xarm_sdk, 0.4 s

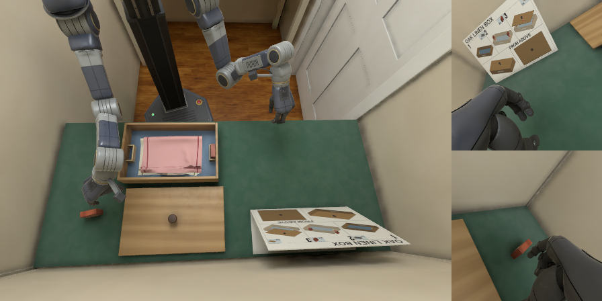R 614 -308 927, 2 2 -100, 23 -97 -2, 55, tips 15 -1 124, 15 94 126, 6 44 74, -10 40 66, -21 39 60. L 507 372 973, 0 0 -100, -100 0 0, 30, tips 15 -24 124, 24 -69 126, 6 -69 125, -10 -40 66, -21 -39 59. Base. Camera 831 24 1735, -30 15 -94, 32 95 5
right.set_servo_cartesian([613.9, -308.1, 927.5, -179.1, -1.4, 13.4])
right.set_gripper_position(486)
right.move_thumb(15.0, -0.9, 124.4)
right.move_index(15.0, 94.2, 125.6)
right.move_middle(6.2, 43.7, 73.9)
right.move_ring(-9.8, 40.0, 65.7)
right.move_little(-21.1, 38.6, 59.9)
left.set_servo_cartesian([506.9, 372.0, 972.7, -179.9, -0.1, -89.9])
left.set_gripper_position(268)
left.move_thumb(15.0, -24.0, 124.4)
left.move_index(23.7, -69.3, 125.8)
left.move_middle(6.2, -69.4, 125.5)
left.move_ring(-9.6, -40.1, 65.9)
left.move_little(-21.5, -39.1, 59.5)
base.move(0.0, 0.0, 0.0)

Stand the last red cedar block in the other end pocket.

right.set_servo_cartesian([631.8, -396.0, 924.1, -179.7, -0.4, 0.6])
right.move_index(15.1, 94.3, 125.6)
right.move_middle(6.3, 43.4, 73.9)
right.move_ring(-9.8, 40.8, 64.9)
right.move_little(-20.9, 38.6, 60.0)
left.set_servo_cartesian([506.9, 371.7, 972.8, -179.9, -0.1, -89.9])
left.set_gripper_position(271)
left.move_thumb(15.3, -24.0, 124.0)
left.move_index(23.6, -69.6, 126.2)
left.move_middle(5.9, -69.3, 125.2)
left.move_ring(-9.7, -40.5, 65.6)
left.move_little(-21.0, -39.1, 59.2)
base.move(0.0, 0.2, 0.0)
